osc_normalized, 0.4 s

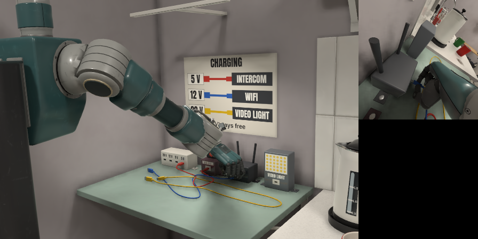R 611 -319 17, 9 -7 -99, -36 -93 3, 0, tips 18 36 106, 19 54 108, 7 45 63, -10 43 56, -22 42 51. Base. Camera -595 -589 455, 92 36 -17, 35 -93 -5

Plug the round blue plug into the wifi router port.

[0.031, -0.006, 0.015, -0.009, 0.009, 0.013, 0.99, 0.000, 0.000, 0.000, 0.000, 0.000, 0.000, 0.000, 0.000, 0.000, 0.000, 0.000, 0.000, 0.000, 0.000, 0.000, 0.000, 0.000, 0.000]
